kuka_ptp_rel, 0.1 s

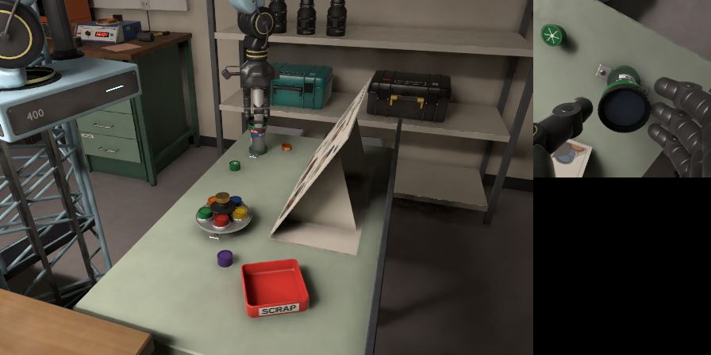R joints -58 38 2 116 -3 27 -62, 361 500 114, 0 -1 -100, -55 83 -1, 67, tips 0 -46 176, 30 44 178, 0 44 179, -30 44 178. Torso joints 628. Camera 960 -489 553, -44 76 -49, 87 50 -1

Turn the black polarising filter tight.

PTP_REL {A1 2.85, A2 0.27, A3 3.34, A4 -0.13, A5 -3.92, A6 0.45, A7 -8.45}
